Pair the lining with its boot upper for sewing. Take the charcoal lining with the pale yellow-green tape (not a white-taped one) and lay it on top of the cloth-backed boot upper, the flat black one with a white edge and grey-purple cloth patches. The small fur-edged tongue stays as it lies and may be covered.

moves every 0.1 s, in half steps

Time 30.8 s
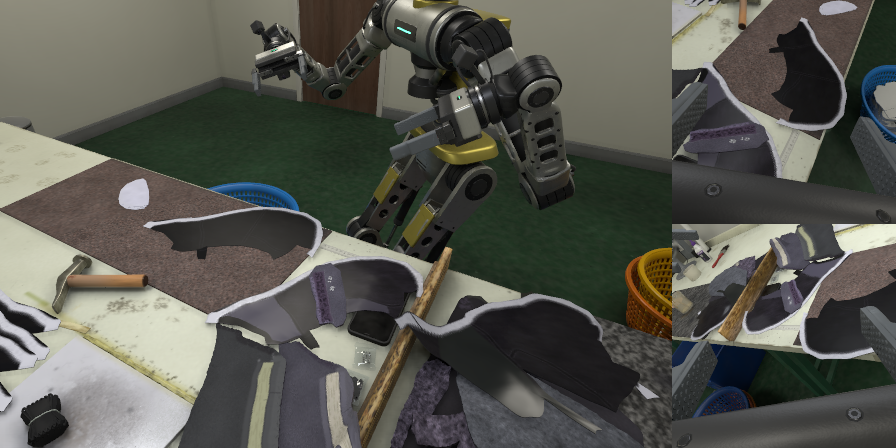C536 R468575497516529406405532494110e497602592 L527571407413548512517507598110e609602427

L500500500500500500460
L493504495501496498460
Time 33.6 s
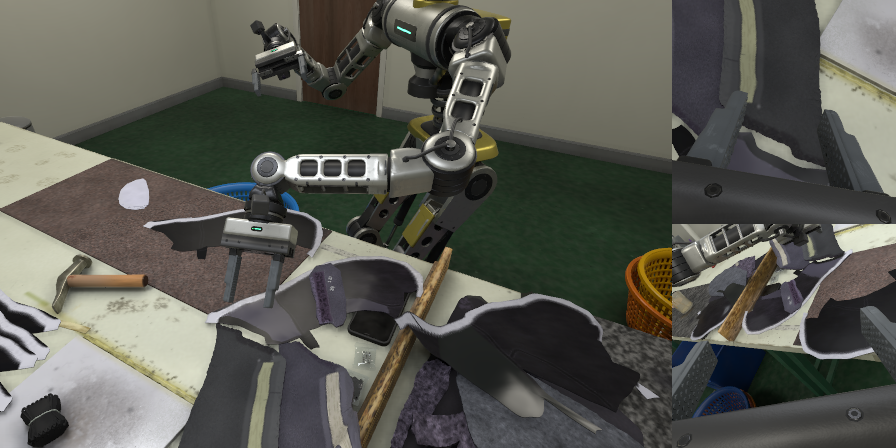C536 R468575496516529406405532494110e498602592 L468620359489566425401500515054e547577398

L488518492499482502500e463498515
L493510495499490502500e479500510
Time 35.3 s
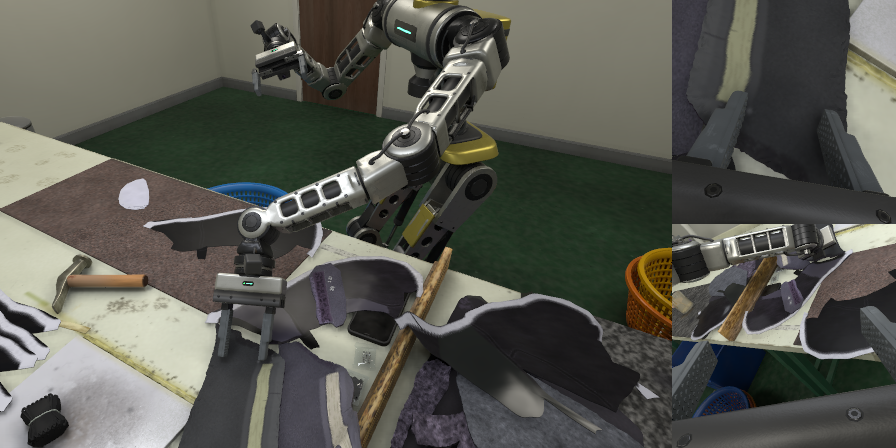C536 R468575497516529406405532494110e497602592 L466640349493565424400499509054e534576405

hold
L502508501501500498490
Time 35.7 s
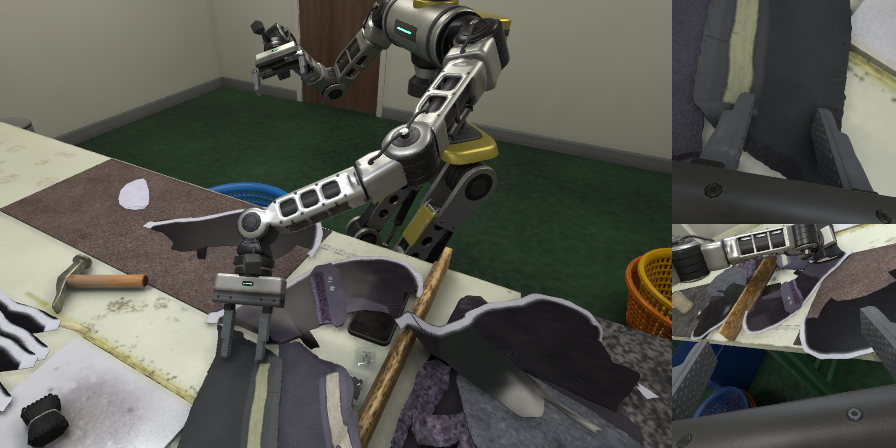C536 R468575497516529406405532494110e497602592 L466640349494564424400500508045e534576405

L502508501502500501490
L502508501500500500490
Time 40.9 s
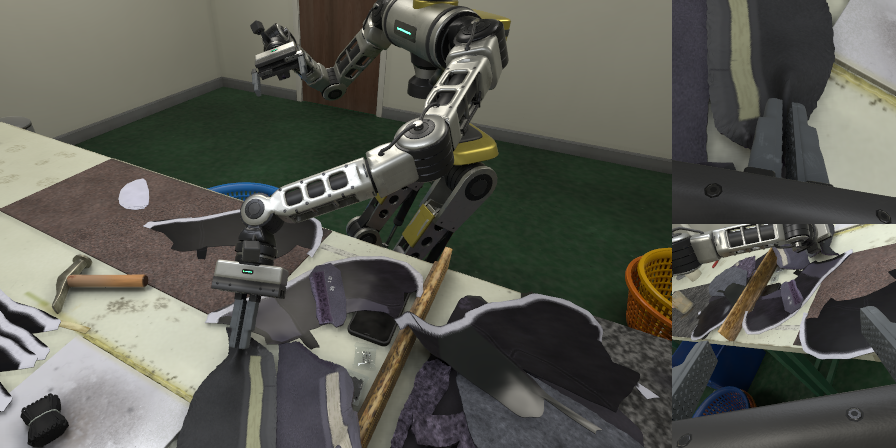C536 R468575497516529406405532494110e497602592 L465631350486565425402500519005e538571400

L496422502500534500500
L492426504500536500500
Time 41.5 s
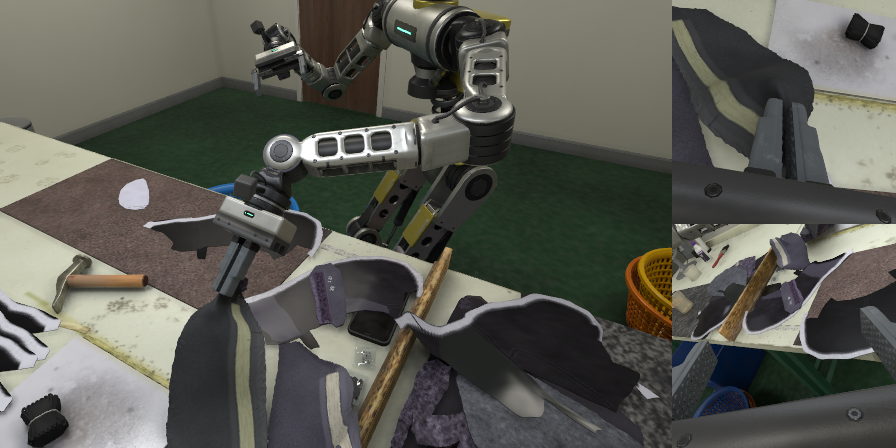C536 R468575497516529406405532494110e497602592 L462606352460565435415500553005e555558389

L480398525500532500500e530460489
L480398525500532500500
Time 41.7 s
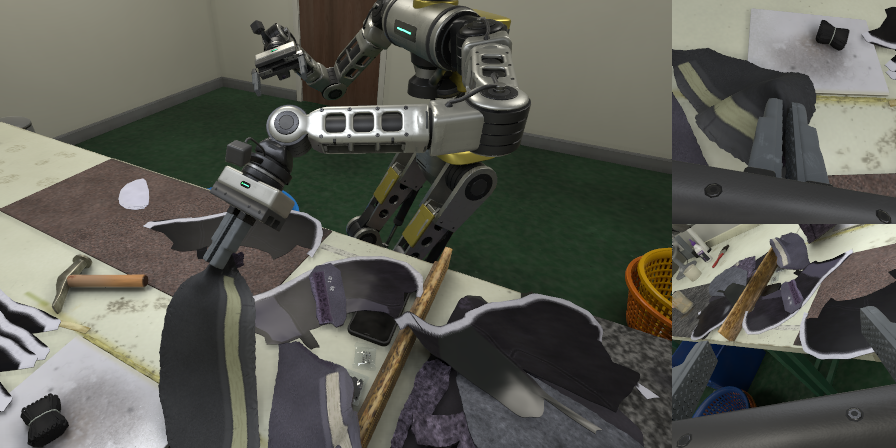C536 R468575496516529406405532494110e497602592 L460595355452565440422500563005e558554388

L479398527500530500500
L481400528500530500500
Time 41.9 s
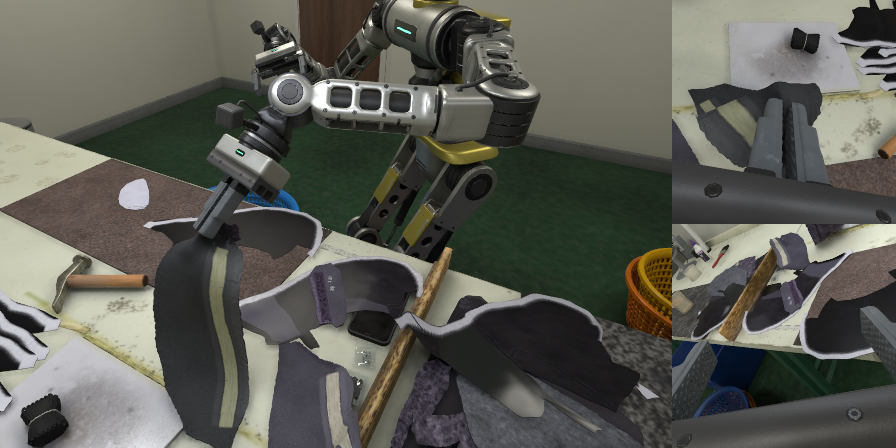C536 R468575496516529406405532494110e497602592 L457581359444565448432500573005e560551387

L482398526500530500500
L482398526500530500500
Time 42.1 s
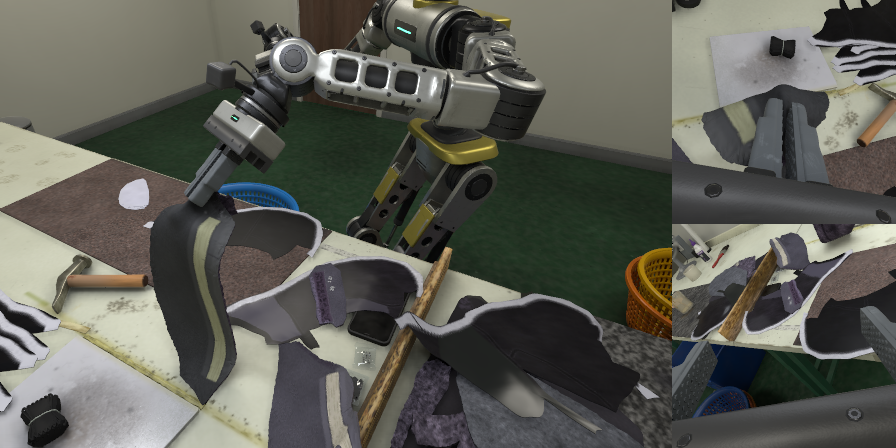C536 R468575496516529406405532494110e497602592 L455569362438564455441500581005e560548387

L482400526500530500500
L485408526500528500500
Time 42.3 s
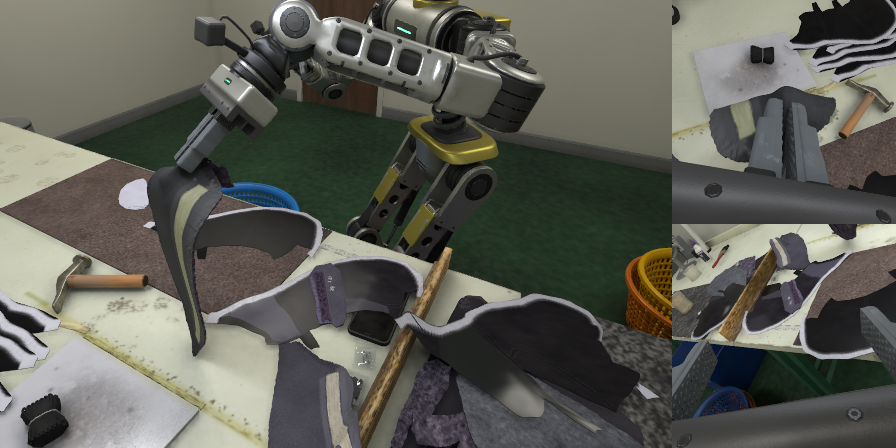C536 R468575497516529406405532494110e497602592 L453559365434565462450500587005e559545387

L488430521499520502500
L491454513499514502500
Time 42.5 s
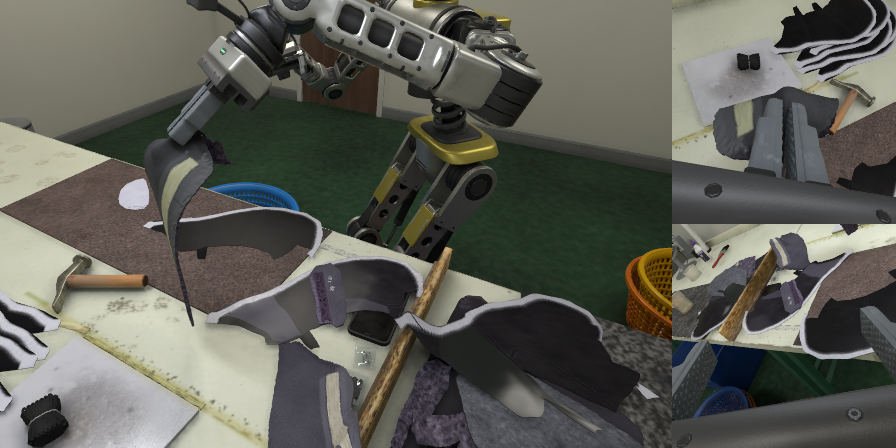C536 R468575497516529406405532494110e497602592 L452552367431564466456500590005e557543388

L497478505
L499494502500502500500
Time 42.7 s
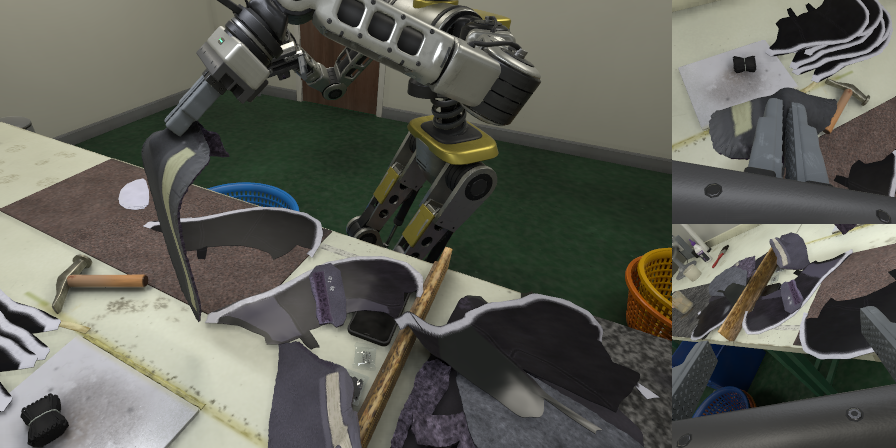C536 R468575497516529406405532494110e497602592 L452550367430564468458500591005e557542388

hold
hold
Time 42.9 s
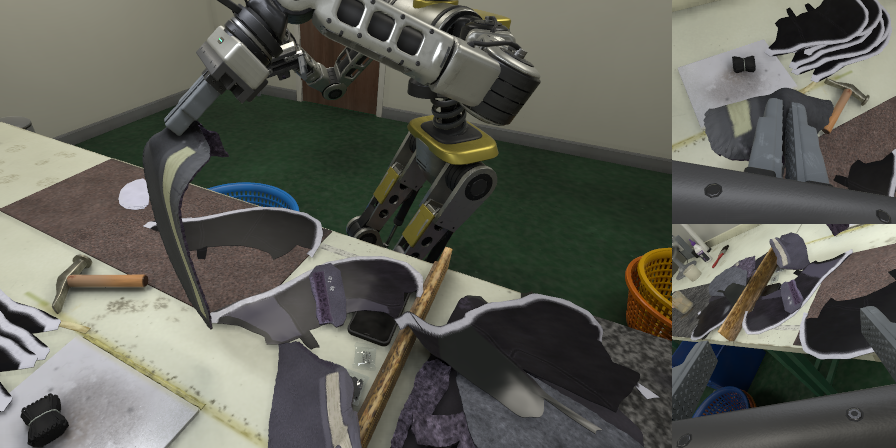C536 R468575497516529406405532494110e497602592 L452550367430564468458500591005e557542388

hold
hold
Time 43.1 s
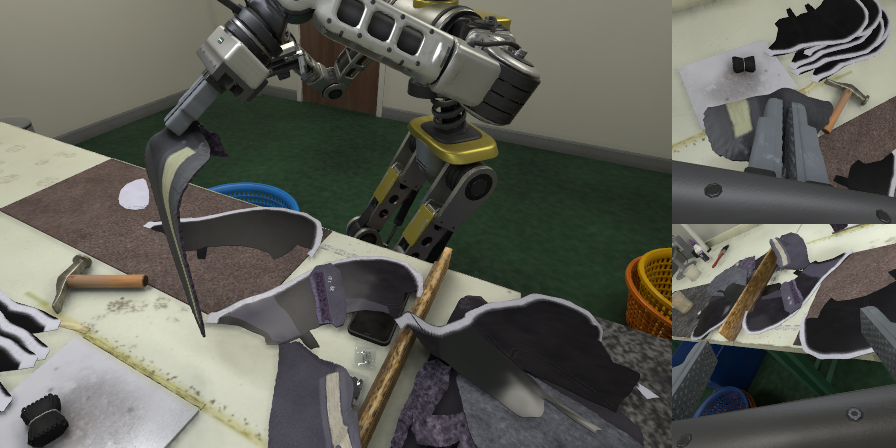C536 R468575497516529406405532494110e497602592 L452550367430564468458500591005e557542388

hold
hold
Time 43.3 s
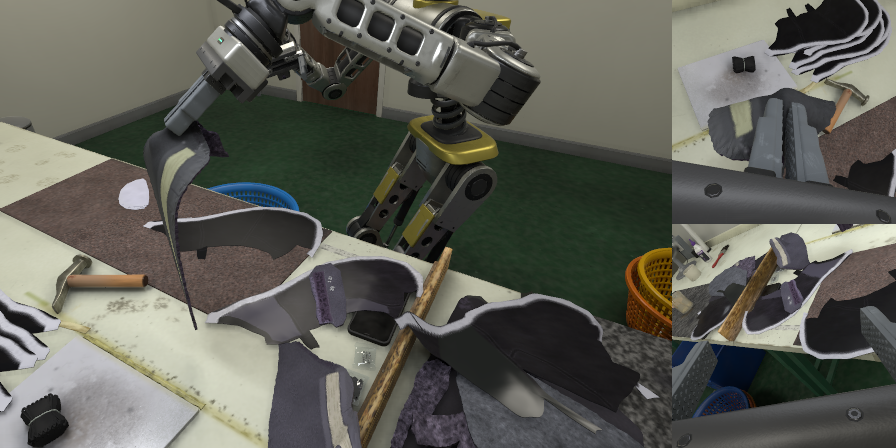C536 R468575497516529406405532494110e497602592 L452550367430564468458500591005e557542388

hold
hold
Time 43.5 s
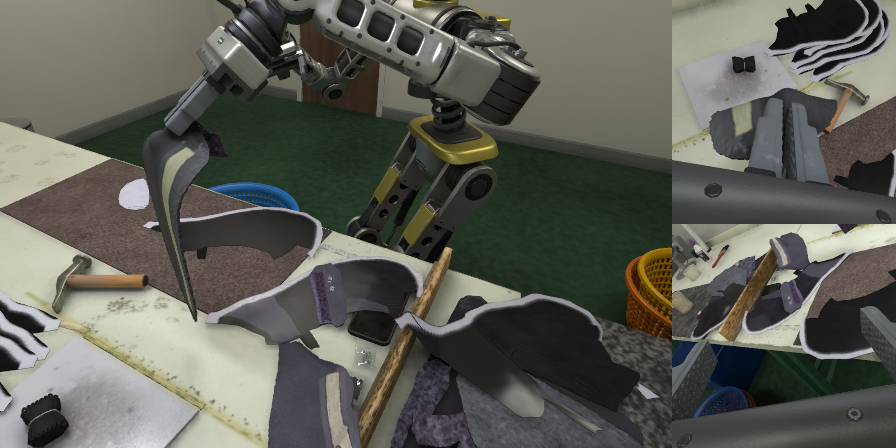C536 R468575497516529406405532494110e497602592 L452550367430564468458500591005e557542388

hold
hold
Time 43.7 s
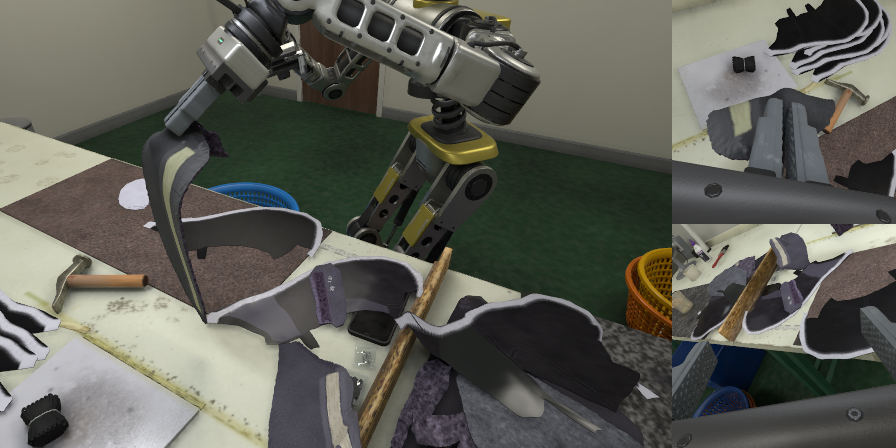C536 R468575497516529406405532494110e497602592 L452550367430564468458500591005e557542388

hold
hold
